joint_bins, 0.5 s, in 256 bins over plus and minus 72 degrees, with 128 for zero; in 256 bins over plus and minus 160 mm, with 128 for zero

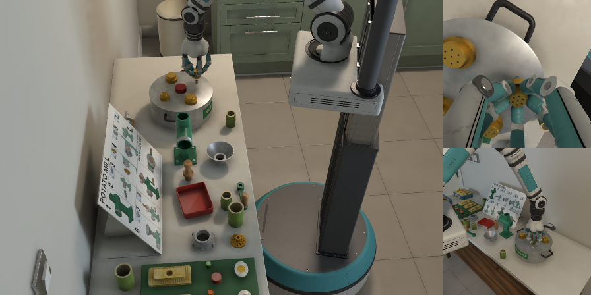R joints 12 37 113 0 30 -167, 531 -98 158, 0 0 -100, -91 41 0, 21, tips 0 -17 146, 18 -5 147, 11 17 147, -11 16 147, -18 -5 147. Torso joints 835. Base. Camera 154 1493 1380, 12 -70 -71, -98 -18 1

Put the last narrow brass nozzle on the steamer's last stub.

128 134 126 128 125 134 11 128 128 128 128 128 128 128 128 128 128 128 128 128 128 128 128 128 128 128
